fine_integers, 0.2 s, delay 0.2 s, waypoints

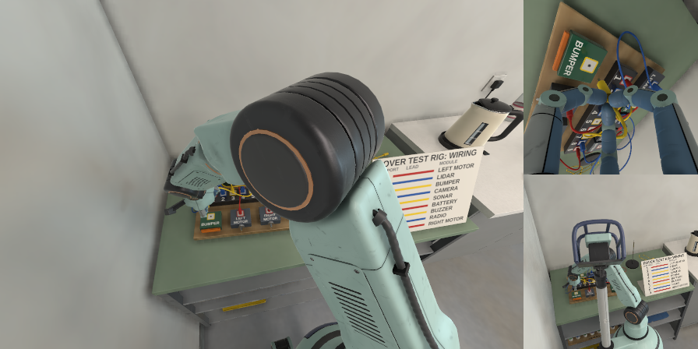R 481 311 990, 42 0 -91, 91 -5 42, 5, tips 0 -14 137, 8 2 133, -8 2 133. Base. Camera 50 196 1554, 67 -12 -73, -18 -98 0
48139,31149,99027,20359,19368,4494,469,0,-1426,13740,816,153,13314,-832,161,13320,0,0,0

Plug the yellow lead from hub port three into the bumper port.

48026,31069,96729,20326,19363,4519,0,0,-1293,13677,60,31,12752,19,35,12763,-3,35,0
